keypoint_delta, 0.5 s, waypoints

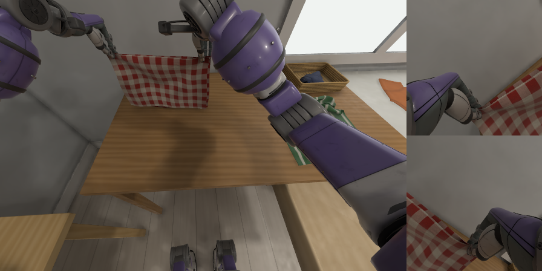R -4 202 471, 4 94 34, -2 -34 94, 0, tips 15 35 125, 21 48 125, 5 49 126, -12 47 122. L -307 203 497, 3 94 34, -9 34 -94, 0, tips 15 -36 125, 21 -49 125, 9 -51 126, -12 -47 122. Base. Head -6 54. Camera 1260, 0 81 59, 100 0 0

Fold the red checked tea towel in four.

R500500500500502496500499504t505539480i497478488m500487493r500500500 L500500500t504461480i497523488m497512493r500500500 B500500500 E500500
